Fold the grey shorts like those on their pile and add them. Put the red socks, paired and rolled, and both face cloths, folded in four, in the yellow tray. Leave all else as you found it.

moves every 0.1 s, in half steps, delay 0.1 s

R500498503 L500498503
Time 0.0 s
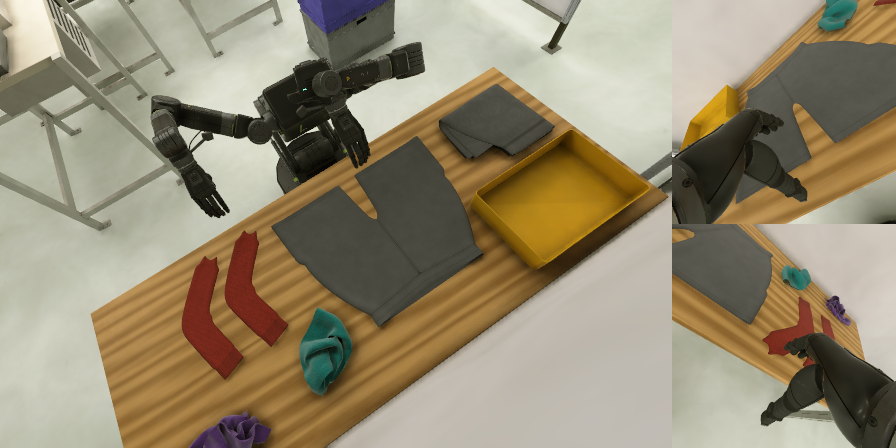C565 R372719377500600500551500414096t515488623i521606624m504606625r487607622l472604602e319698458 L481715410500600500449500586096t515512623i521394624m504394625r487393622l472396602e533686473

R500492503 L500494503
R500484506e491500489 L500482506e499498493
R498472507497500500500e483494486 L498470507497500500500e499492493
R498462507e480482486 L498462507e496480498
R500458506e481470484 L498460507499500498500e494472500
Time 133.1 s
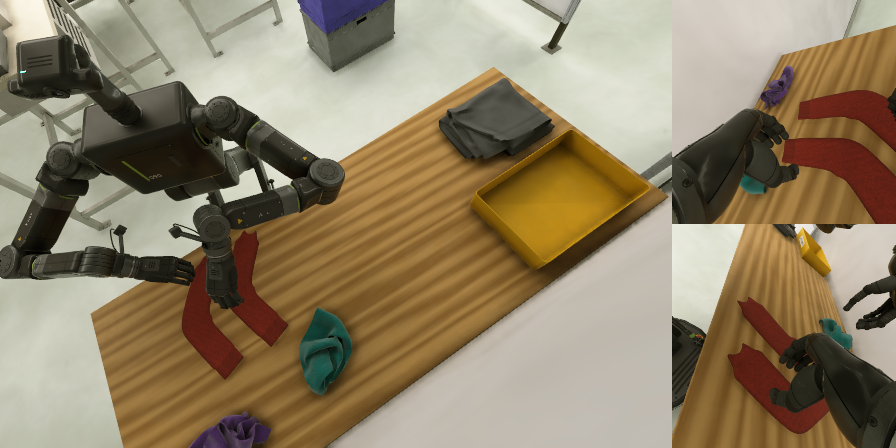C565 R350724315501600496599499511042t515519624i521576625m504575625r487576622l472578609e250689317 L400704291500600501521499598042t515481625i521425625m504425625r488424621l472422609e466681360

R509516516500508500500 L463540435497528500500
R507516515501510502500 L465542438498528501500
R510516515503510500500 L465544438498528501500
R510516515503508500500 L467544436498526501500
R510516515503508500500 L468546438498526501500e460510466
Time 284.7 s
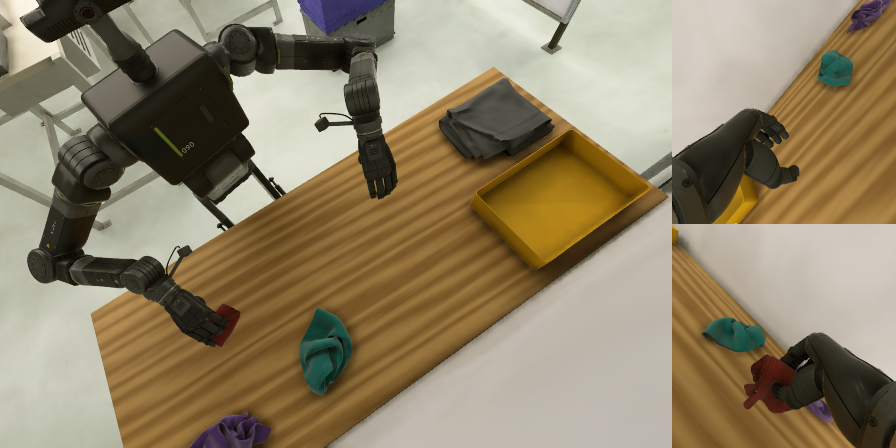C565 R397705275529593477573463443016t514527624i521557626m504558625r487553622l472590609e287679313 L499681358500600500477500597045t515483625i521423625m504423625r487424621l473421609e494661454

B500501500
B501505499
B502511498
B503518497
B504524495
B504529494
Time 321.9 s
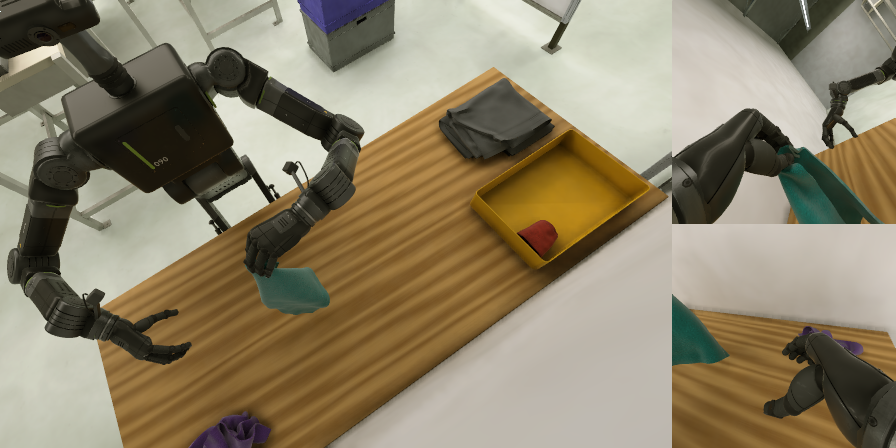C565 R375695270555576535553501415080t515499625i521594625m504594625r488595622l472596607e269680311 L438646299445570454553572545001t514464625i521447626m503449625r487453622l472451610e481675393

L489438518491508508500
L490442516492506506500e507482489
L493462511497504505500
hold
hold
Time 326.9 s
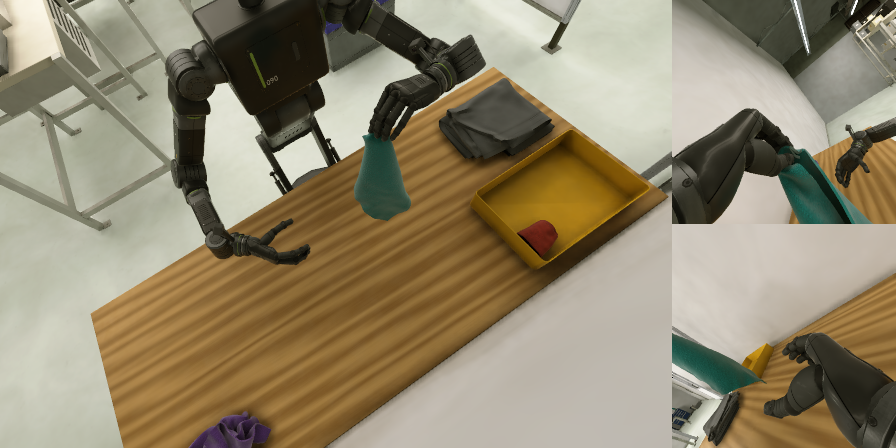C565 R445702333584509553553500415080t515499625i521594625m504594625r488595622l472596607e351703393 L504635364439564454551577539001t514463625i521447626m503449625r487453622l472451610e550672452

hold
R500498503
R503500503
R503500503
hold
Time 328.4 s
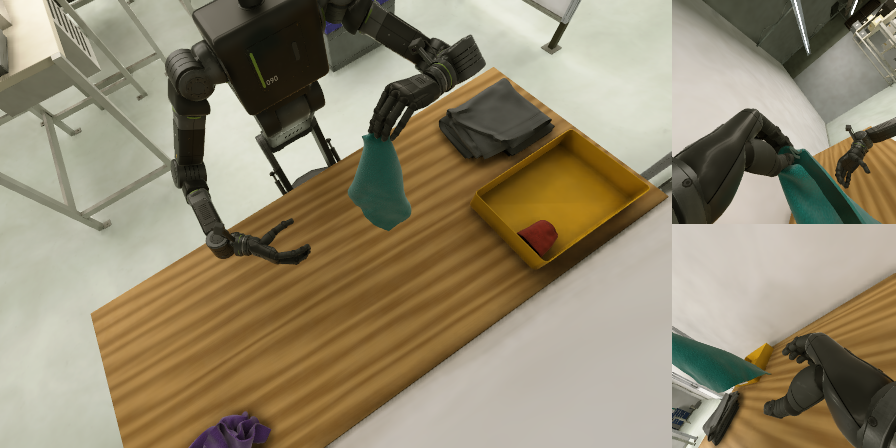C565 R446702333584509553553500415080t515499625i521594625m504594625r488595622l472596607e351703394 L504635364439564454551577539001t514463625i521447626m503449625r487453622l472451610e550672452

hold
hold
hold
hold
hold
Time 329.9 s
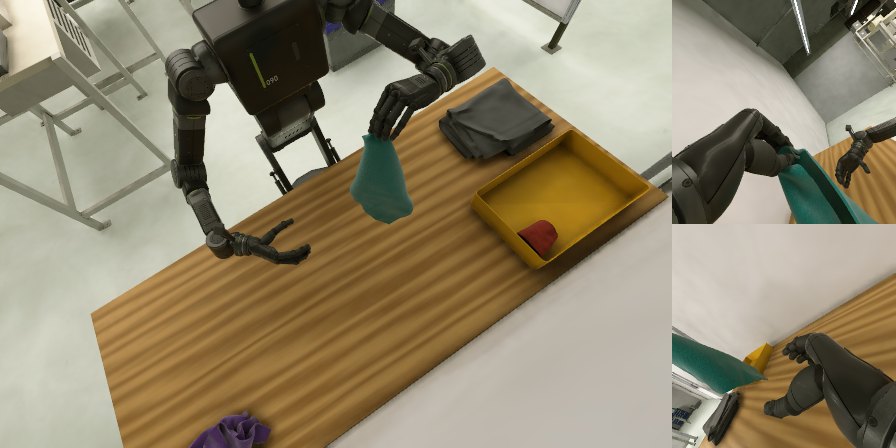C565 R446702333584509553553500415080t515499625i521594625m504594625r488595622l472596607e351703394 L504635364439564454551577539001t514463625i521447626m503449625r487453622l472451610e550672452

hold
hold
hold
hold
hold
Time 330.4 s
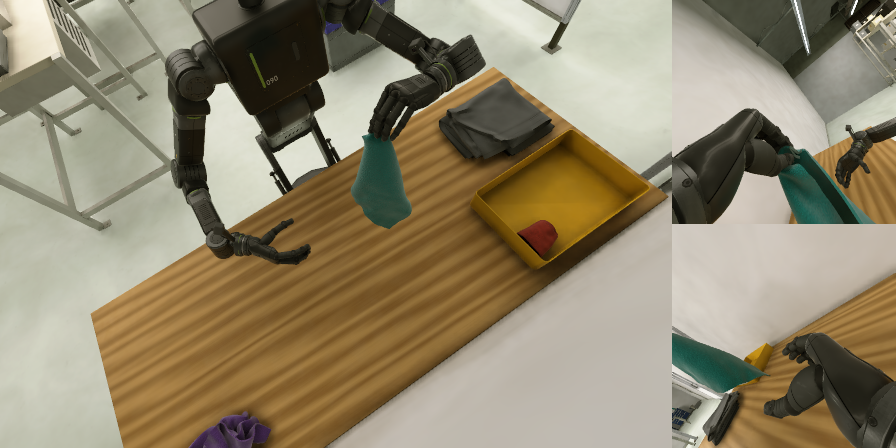C565 R446702333584509553553500415080t515499625i521594625m504594625r488595622l472596607e351703394 L504635364439564454551577539001t514463625i521447626m503449625r487453622l472451610e550672452

hold
hold
hold
hold
hold
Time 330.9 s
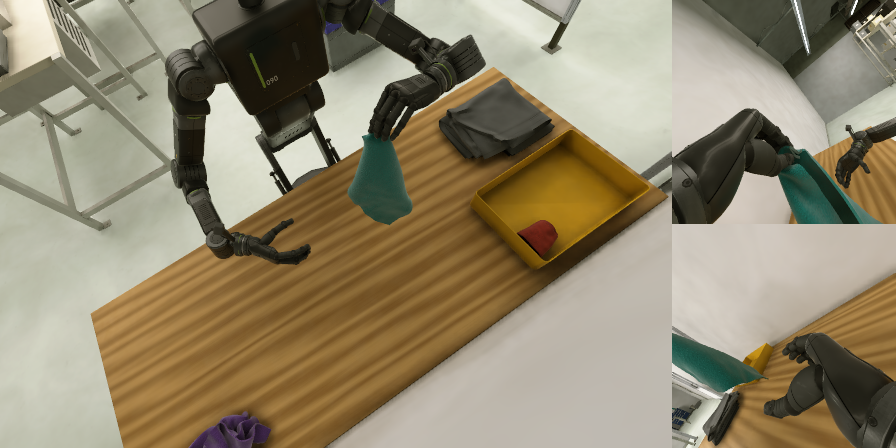C565 R446702333584509553553500415080t515499625i521594625m504594625r488595622l472596607e351703394 L504635364439564454551577539001t514463625i521447626m503449625r487453622l472451610e550672452

hold
hold
hold
hold
hold
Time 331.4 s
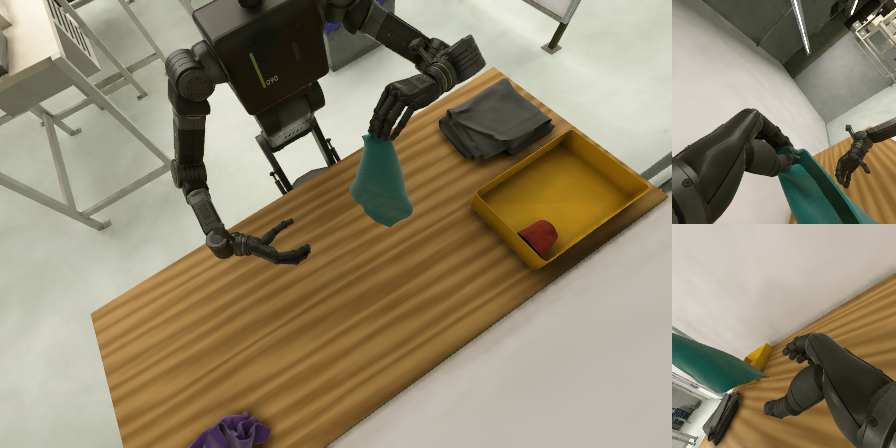C565 R446702333584509553553500415080t515499625i521594625m504594625r488595622l472596607e351703394 L504635364439564454551577539001t514463625i521447626m503449625r487453622l472451610e550672452

hold
hold
hold
hold
hold
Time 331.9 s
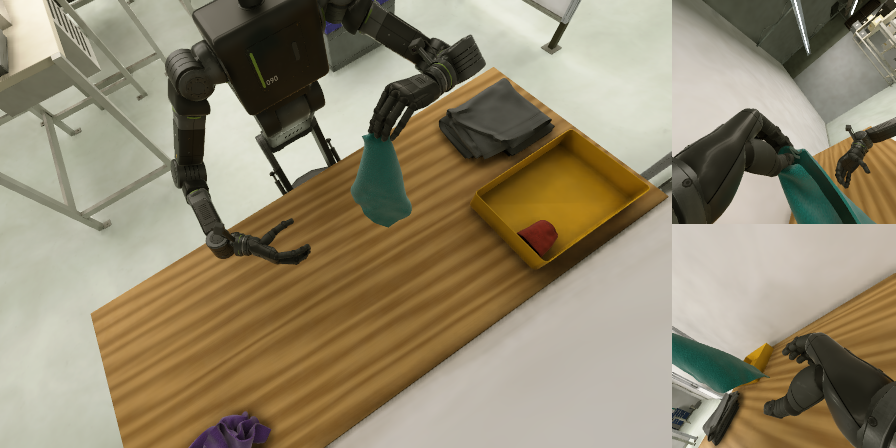C565 R446702333584509553553500415080t515499625i521594625m504594625r488595622l472596607e351703394 L504635364439564454551577539001t514463625i521447626m503449625r487453622l472451610e550672452

hold
hold
hold
hold
hold
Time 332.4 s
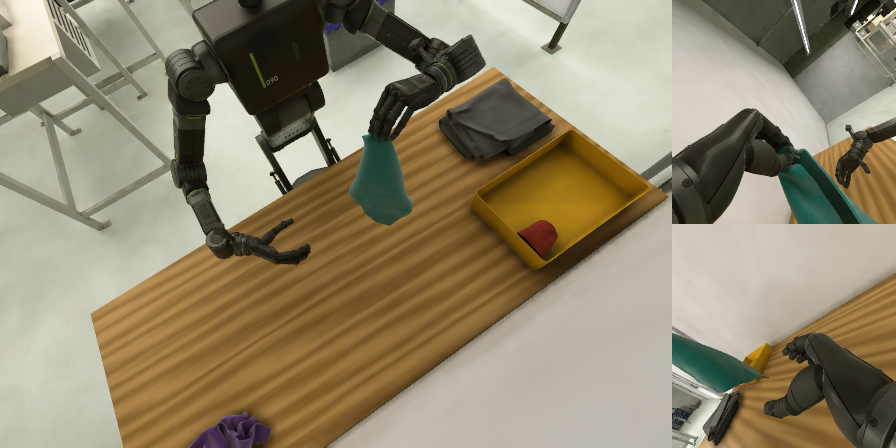C565 R446702333584509553553500415080t515499625i521594625m504594625r488595622l472596607e351703394 L504635364439564454551577539001t514463625i521447626m503449625r487453622l472451610e550672452

hold
hold
hold
hold
hold
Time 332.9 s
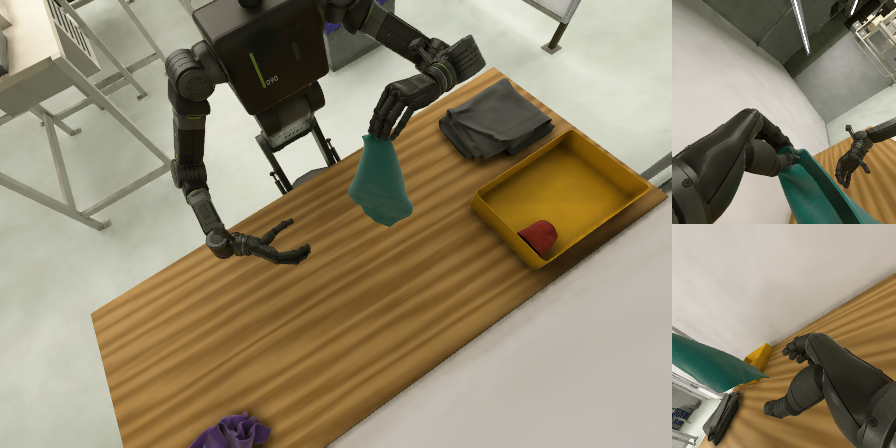C565 R446702333584509553553500415080t515499625i521594625m504594625r488595622l472596607e351703394 L504635364439564454551577539001t514463625i521447626m503449625r487453622l472451610e550672452

hold
hold
hold
hold
hold
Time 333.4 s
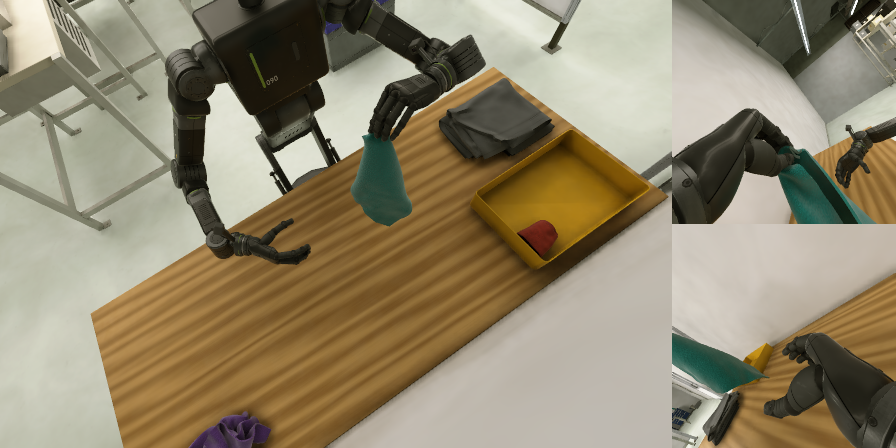C565 R446702333584509553553500415080t515499625i521594625m504594625r488595622l472596607e351703394 L504635364439564454551577539001t514463625i521447626m503449625r487453622l472451610e550672452

hold
L504496499500490500500
L510496494500480500500
L512496492500476500500
L512498492498476501500
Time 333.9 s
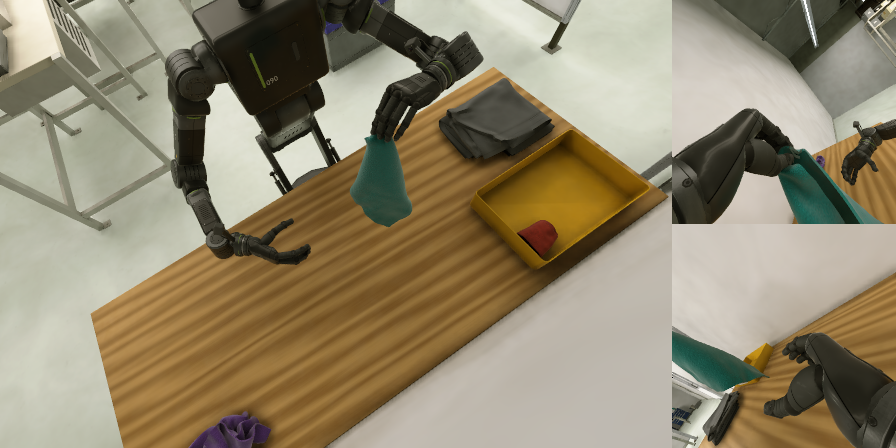C565 R446702333584509553553500415080t515499625i521594625m504594625r488595622l472596607e351703394 L506635362446565446545576546001t514463625i521447626m503449625r487453622l472451610e551672455

L512496492497476500500
L512496492499476498500
L511498491500474500500
L511498491500474500500
L511496491500476500500
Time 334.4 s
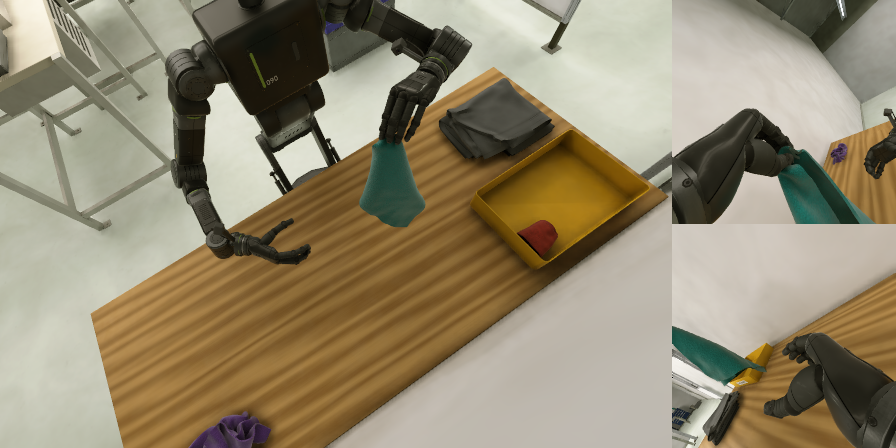C565 R446702333584509553553500415080t515499625i521594625m504594625r488595622l472596607e351703394 L509635359459564436534576554000t513463625i521447626m503449625r487453622l472451610e554670461

L511496491500476500500
L511496491500476500500
L511498491500476500500
L511496491499476498500
L511498491499476498500
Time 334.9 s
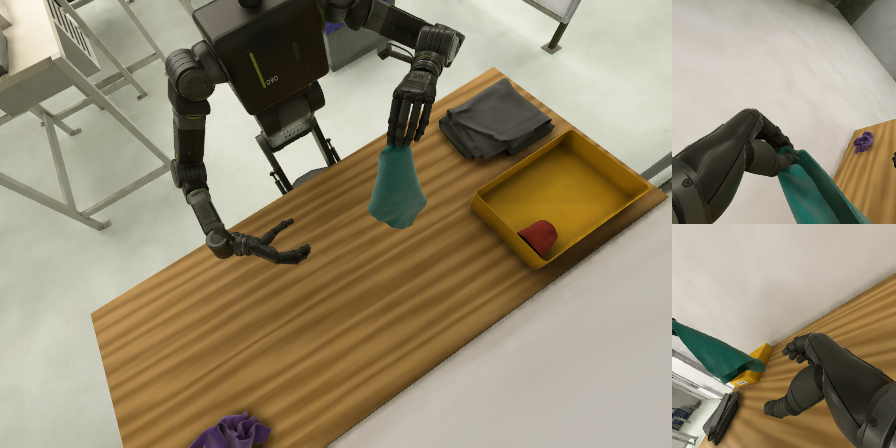C565 R446702333584509553553500415080t515499625i521594625m504594625r488595622l472596607e351703394 L513634355474564428522576561000t513463625i521447626m503448625r487453622l472451610e555668462

L511498491500476500500
L511496491500476500500
L512496490500476500500
L512496490500476500500
L512496490499474498500
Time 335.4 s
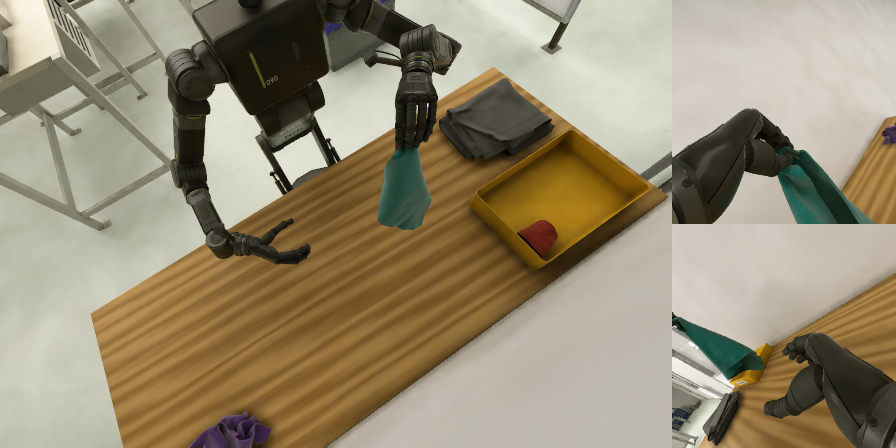C565 R446702333584509553553500415080t515499625i521594625m504594625r488595622l472596607e351703394 L517634352491564424507576564000t513463625i521448626m503448625r487453622l472451610e552672457

L509498489499474498500
L509498489500476500500
L512496490500476500500
L512496490500474500500m502508496
L511496491500476500500
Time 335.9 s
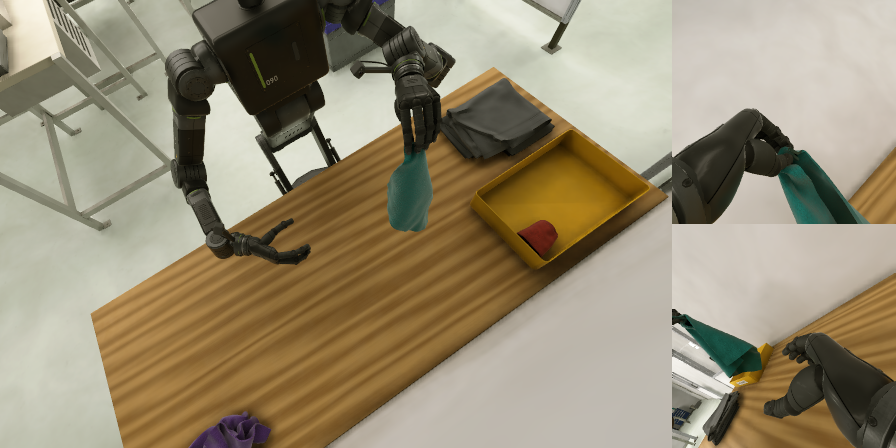C565 R446702333584509553553500415080t515499625i521594625m504594625r488595622l472596607e351703394 L521634349509564424492577564000t512463625i521448626m503448625r487453622l472451610e547675449

L509496489500476500500
L511498488500476500500
L511498488499476498500
L512496490500476497500
L512496490502476499500
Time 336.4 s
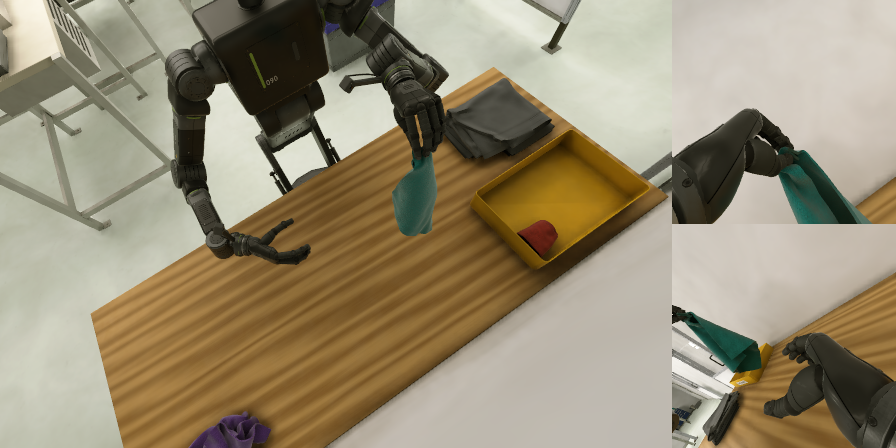C565 R446702333584509553553500415080t515499625i521594625m504594625r488595622l472596607e351703394 L524633345526564428479577560000t512463625i521448626m505448626r487453622l472451610e542676440

L512496490500474500500e484492469
L511498488500474500500
L511496488500476500500
L511498488500476500500
L512496490500476500500
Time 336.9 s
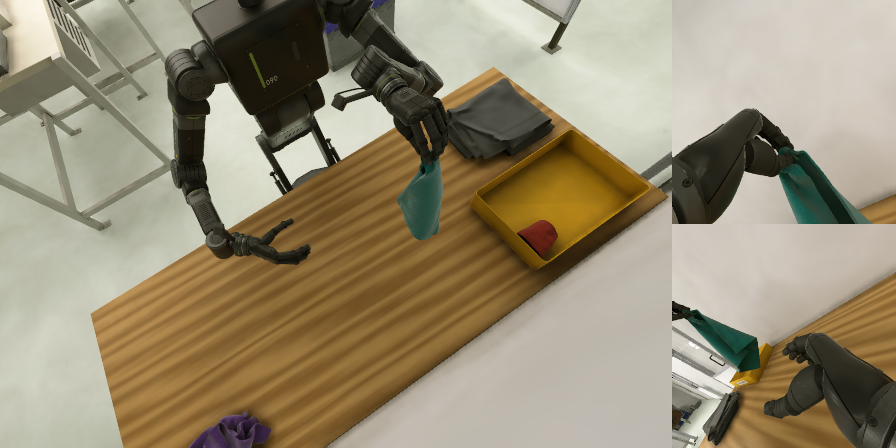C565 R446702333584509553553500415080t515499625i521594625m504594625r488595622l472596607e351703394 L528633342543564437464577553000t512463625i521448626m505447626r487453622l472451610e536674432

L512496490500476500500
L512496490499476498500
L512496490499476498500
L514496488500476500500
L512498490500476500500
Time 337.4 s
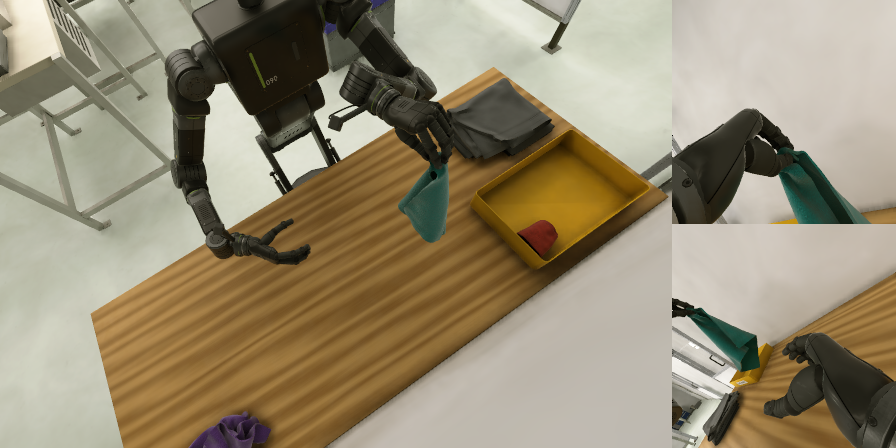C565 R446702333584509553553500415080t515499625i521594625m504594625r488595622l472596607e351703394 L532632338556564448453577544000t511463625i521448626m505447626r487453622l472451610e531671424

L512496490500476500500
L509496495500486500500
L503498500
hold
hold
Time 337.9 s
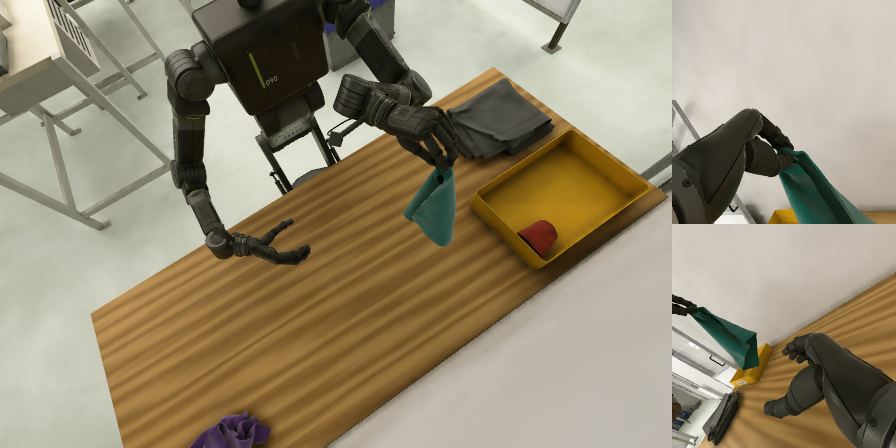C565 R446702333584509553553500415080t515499625i521594625m504594625r488595622l472596607e351703394 L533632337561564453449577539000t511463625i521449626m505447626r487453622l472451610e528670420

hold
hold
hold
hold
hold
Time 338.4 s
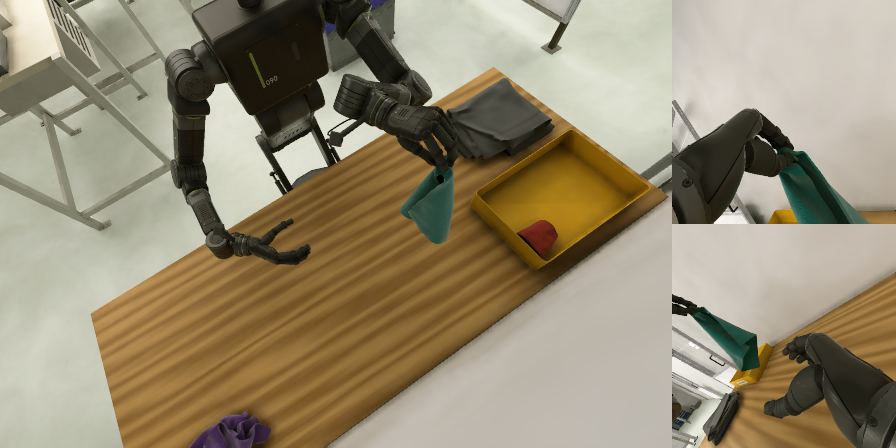C565 R446702333584509553553500415080t515499625i521594625m504594625r488595622l472596607e351703394 L533632337561564453450577539000t511463625i521449626m505447626r487453622l472451610e528670420

hold
hold
hold
hold
hold
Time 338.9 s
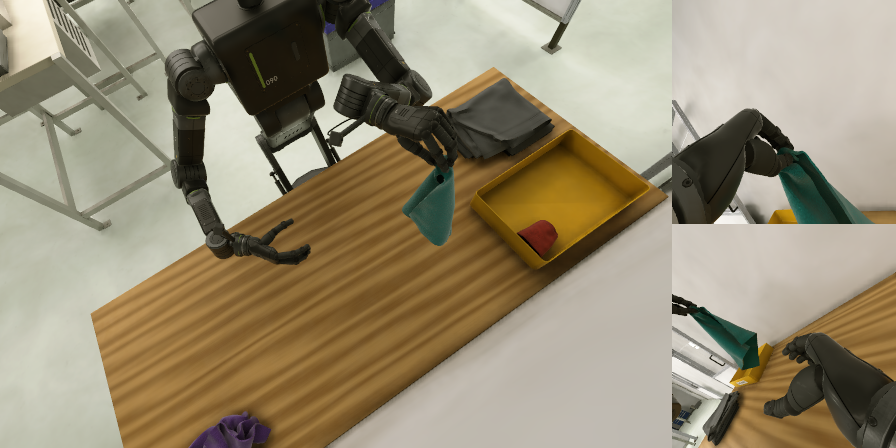C565 R446702333584509553553500415080t515499625i521594625m504594625r488595622l472596607e351703394 L533632337561564453450577539000t511463625i521449626m505447626r487453622l472451610e528670420

hold
hold
hold
hold
hold
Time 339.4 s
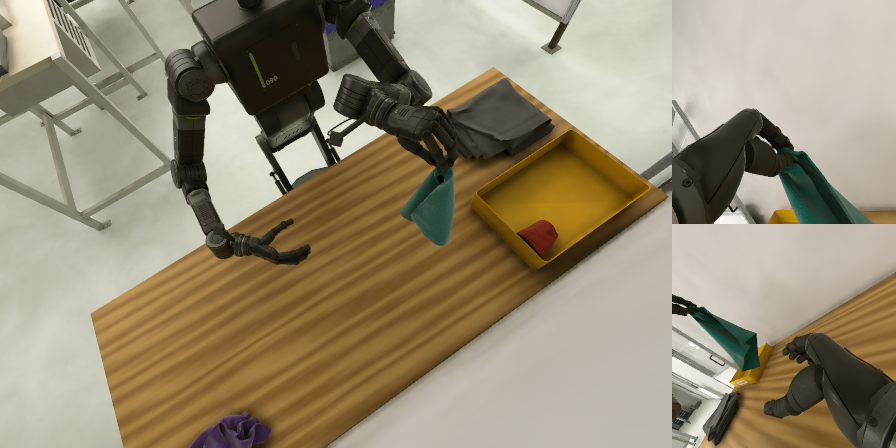C565 R446702333584509553553500415080t515499625i521594625m504594625r488595622l472596607e351703394 L533632337561564453450577539000t511463625i521449626m505447626r487453622l472451610e528670420

hold
hold
hold
hold
hold
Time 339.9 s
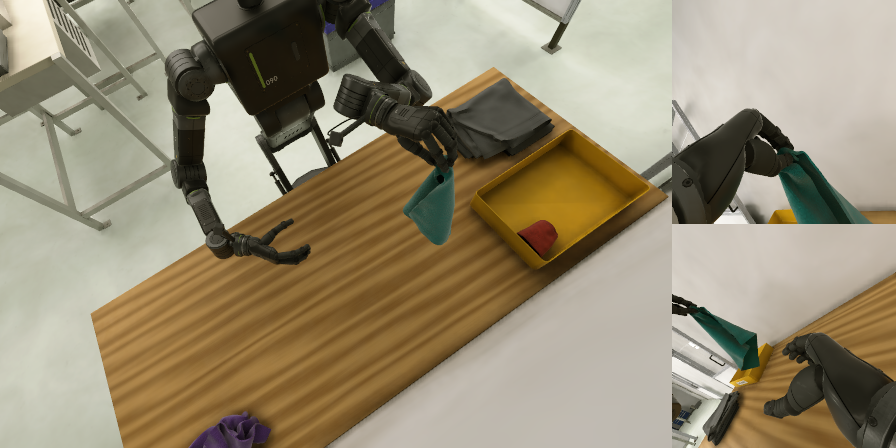C565 R446702333584509553553500415080t515499625i521594625m504594625r488595622l472596607e351703394 L533632337561564453450577539000t511463625i521449626m505447626r487453622l472451610e528670420

hold
hold
hold
hold
hold
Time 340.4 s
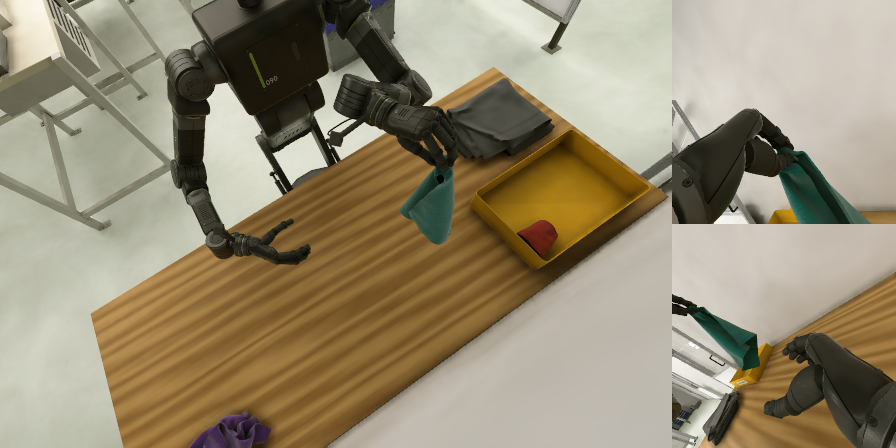C565 R446702333584509553553500415080t515499625i521594625m504594625r488595622l472596607e351703394 L533632337561564453450577539000t511463625i521449626m505447626r487453622l472451610e528670420

hold
hold
hold
hold
hold
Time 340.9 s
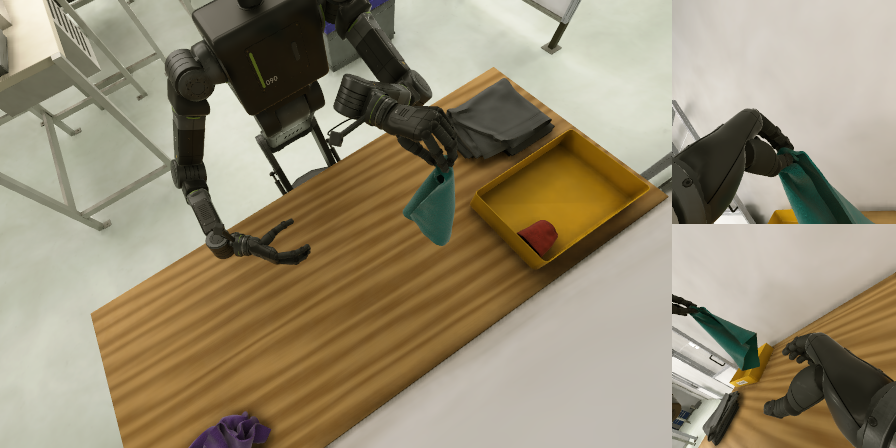C565 R446702333584509553553500415080t515499625i521594625m504594625r488595622l472596607e351703394 L533632337561564453450577539000t511463625i521449626m505447626r487453622l472451610e528670420

hold
hold
hold
hold
hold
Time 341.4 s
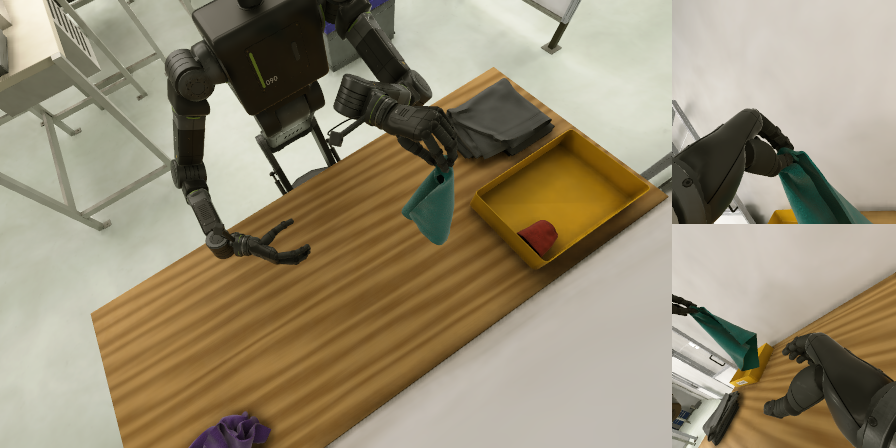C565 R446702333584509553553500415080t515499625i521594625m504594625r488595622l472596607e351703394 L533632337561564453450577539000t511463625i521449626m505447626r487453622l472451610e528670420

hold
hold
hold
hold
hold
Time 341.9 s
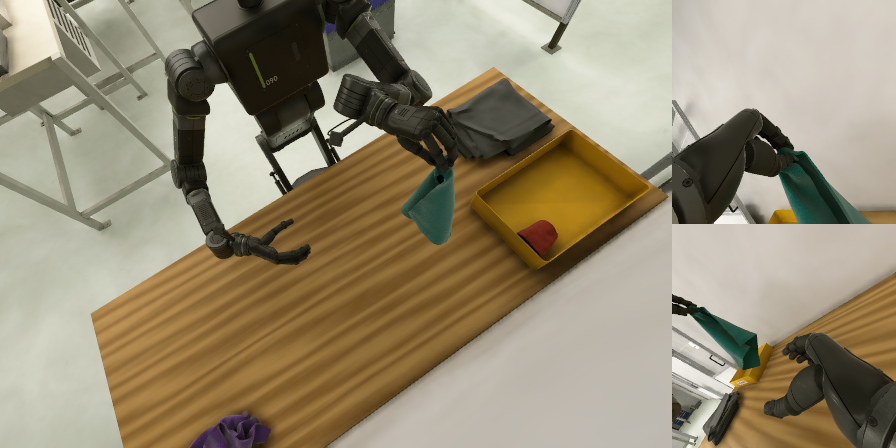C565 R446702333584509553553500415080t515499625i521594625m504594625r488595622l472596607e351703394 L533632337561564453450577539000t511463625i521449626m505447626r487453622l472451610e528670420

hold
hold
hold
hold
hold
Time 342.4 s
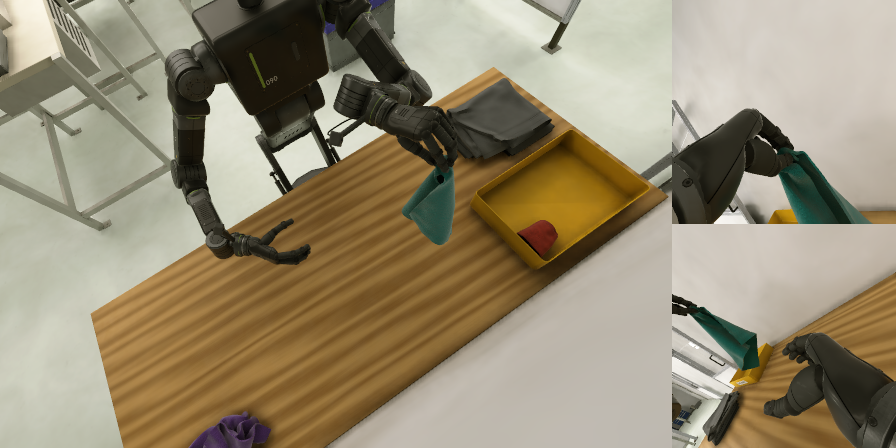C565 R446702333584509553553500415080t515499625i521594625m504594625r488595622l472596607e351703394 L533632337561564453450577539000t511463625i521449626m505447626r487453622l472451610e528670420

hold
hold
hold
hold
Re487490490
Re469474479
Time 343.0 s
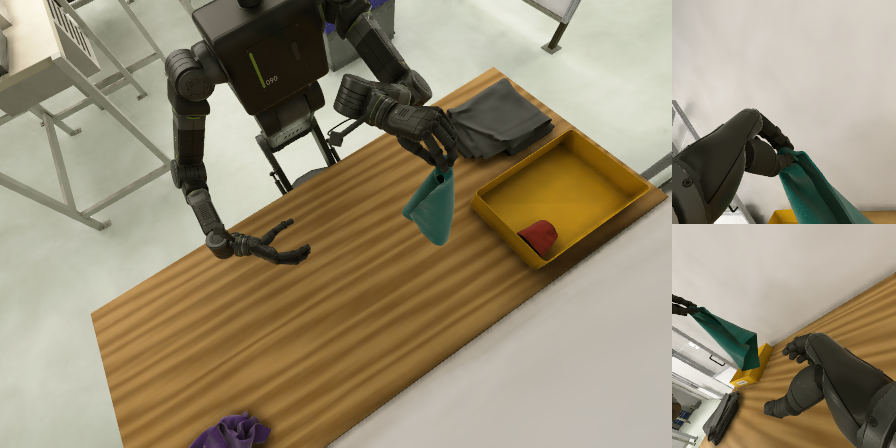C565 R446702333584509553553500415080t515499625i521594625m504594625r488595622l472596607e350702393 L533632337561564453450577539000t511463625i521449626m505447626r487453622l472451610e528670420

Re461464473
Re463460471
Re466460469
R508494506500504500500t500504500i500495500m500495500r500495500l501496502e473470481
R523490515500514500500t500510500i500489500m500489500r500489500l501490502e484488500
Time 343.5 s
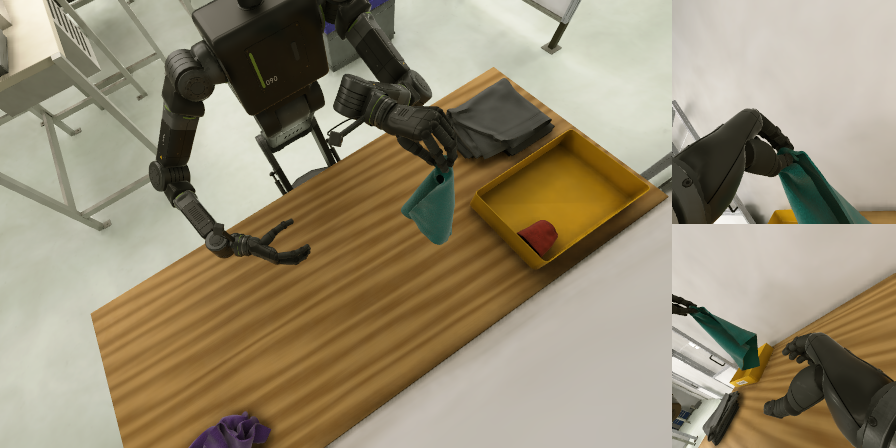C565 R446702333585509552552500415078t515500625i521593625m504593625r488594622l472595607e340693386 L533632337561564453450577540000t511463625i521449626m505447626r487453622l472451610e528670420

R535484520499522498500t500511500i500489500m500489500r500489500l500490502e490500513
R539484522500526497500t500504500i500498500m500499500r500494500l500495501
R538482520502526499500t500499500i500499500m500499500r500499500l500498500
R538482520502524499500t500498500r500499500
R538482520499524498500t500504500i500496500m500497500
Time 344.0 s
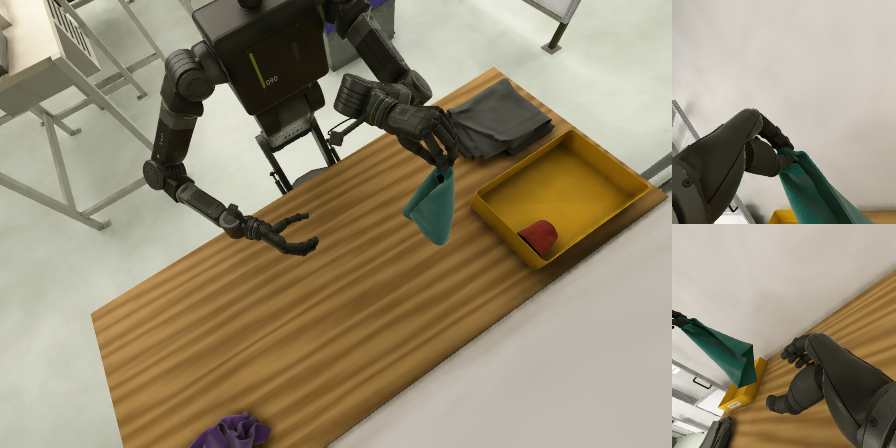C565 R456698337594508532532500405062t515507625i521584625m504585625r488584622l473584609e338692387 L533632337561564453450577539000t511463625i521449626m505447626r487453622l472451610e528670420

R541482520499524498500t500501500i500498500m500499500
R539482522500526497500
R537484519500526497500t500505500i500497500m500498500
R538484520500526500500t499500500i500499500m499500500
R538484520500524500500t500505500i500498500m500499500
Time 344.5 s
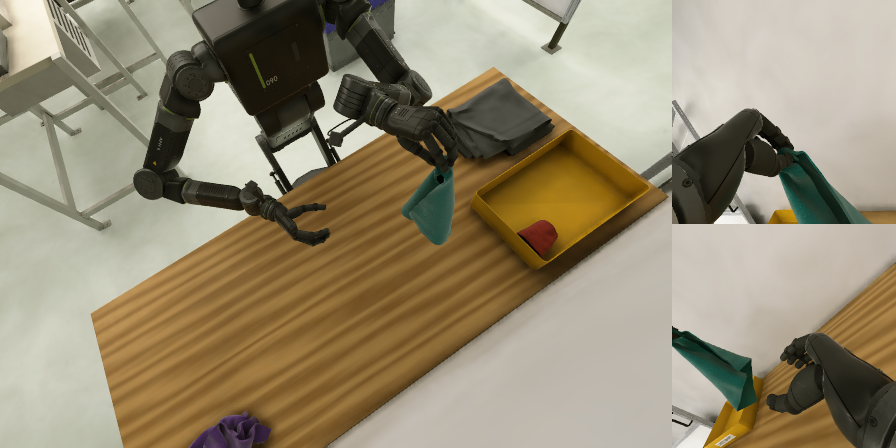C565 R467694341599506509509500400055t515512625i521580625m504583625r488583622l473584609e342686374 L533632337561564453450577539000t511463625i521449626m505447626r487453622l472451610e528670420

R538484520499524498500t500499500i500502500
R541484520499524498500
R541484520500524500500t500499500
R541484523502524499500
R539484522500524497500
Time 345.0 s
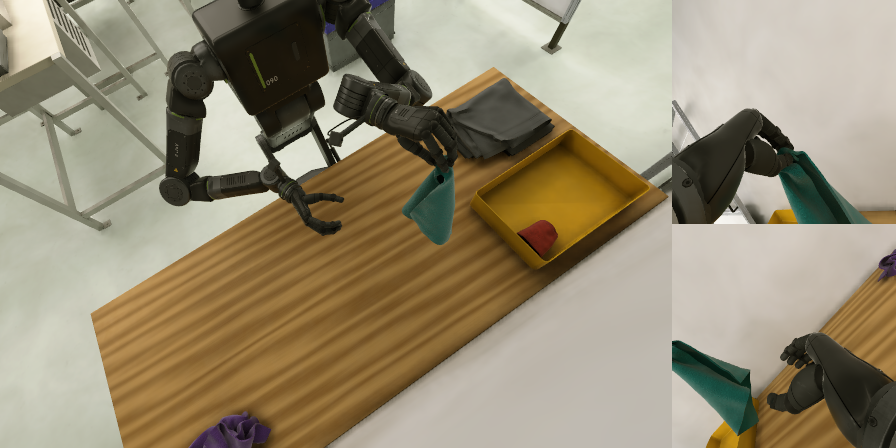C565 R478690345599505487487500401056t515511625i521582625m504583625r488583622l473584609e357698376 L533632337561564453450577539000t511463625i521449626m505447626r487453622l472451610e528670420

R541482520500526497500
R534486518500520500500
R516492510500510500500
hold
R498498501
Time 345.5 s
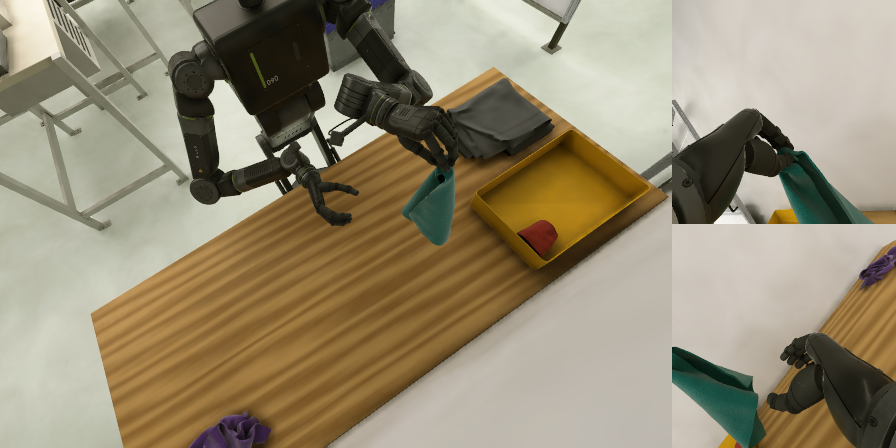C565 R484688347596504473473500404056t515511625i521582625m504583625r488583622l473584609e370705381 L534632337560564453449577539000t511463625i521449626m505447626r487453622l472451610e528670420

hold
hold
hold
hold
hold
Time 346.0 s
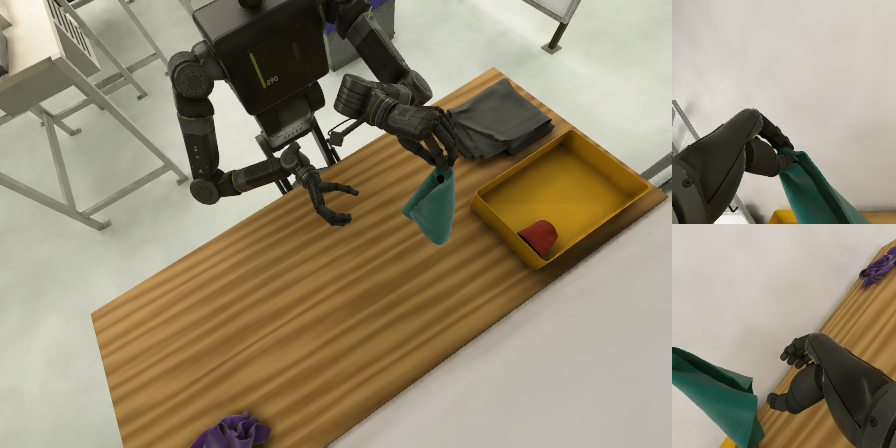C565 R484688347596504473473500404056t515511625i521582625m504583625r488583622l473584609e370705381 L534632337560564453450577539000t511463625i521449626m505447626r487453622l472451610e528670420

hold
hold
hold
hold
hold
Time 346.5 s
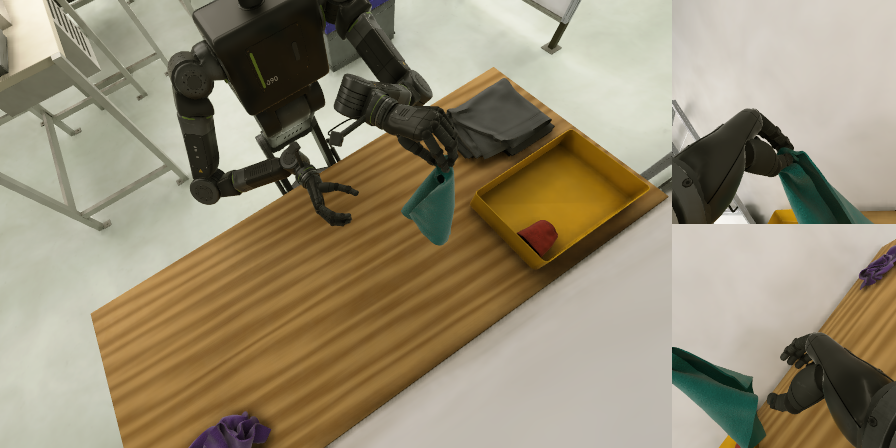C565 R484688347596504473473500404056t515511625i521582625m504583625r488583622l473584609e370705381 L534632337560564453450577539000t511463625i521449626m505447626r487453622l472451610e528670420

hold
hold
hold
hold
hold
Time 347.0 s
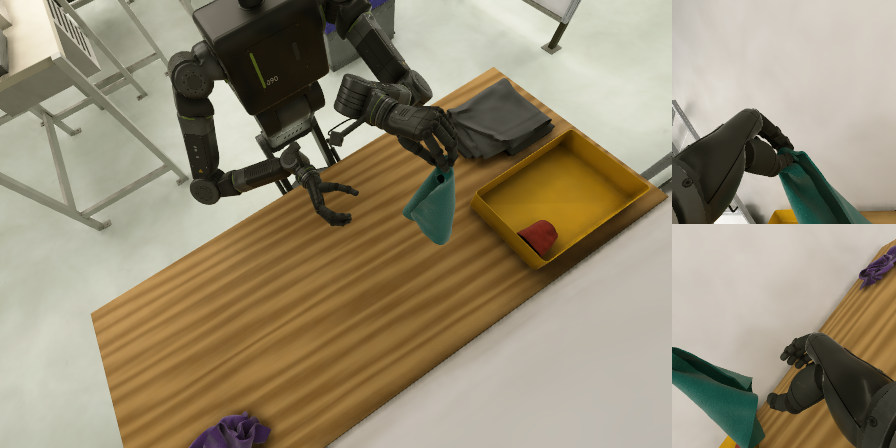C565 R484688347596504473473500404056t515511625i521582625m504583625r488583622l473584609e370705381 L534632337560564453450577539000t511463625i521449626m505447626r487453622l472451610e528670420

hold
hold
hold
hold
hold
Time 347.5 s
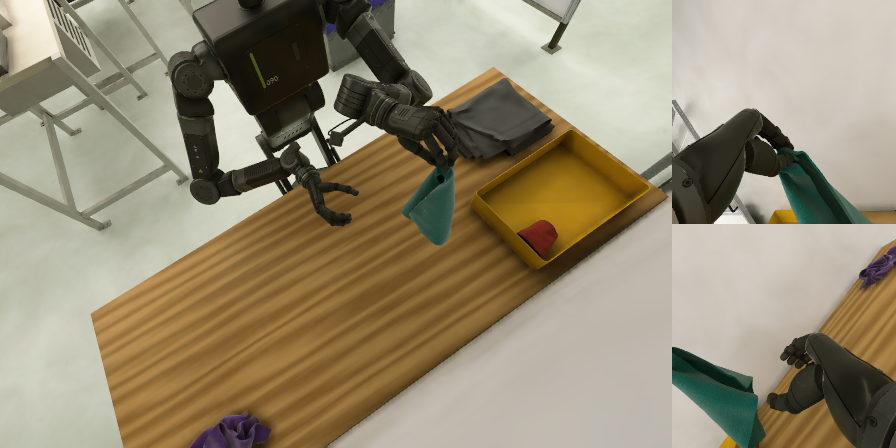C565 R484688347596504473473500404056t515511625i521582625m504583625r488583622l473584609e370705381 L534632337560564453450577539000t511463625i521449626m505447626r487453622l472451610e528670420

hold
hold
hold
R514494501500504500500
R527492498500508503500
R534490497500510503500
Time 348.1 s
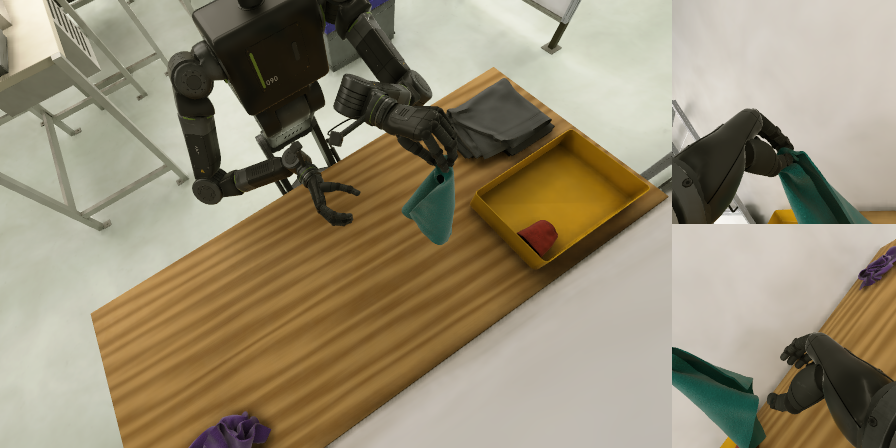C565 R488687346595505469469500405056t515511625i521582625m504583625r488583622l473584609e375706381 L533632337561564453450577539000t511463625i521449626m505447626r487453622l472451610e528670420

R534490497501510502500
R534490497501510502500
R533490496500510503500
R533492496500510503500
R533492496501510502500
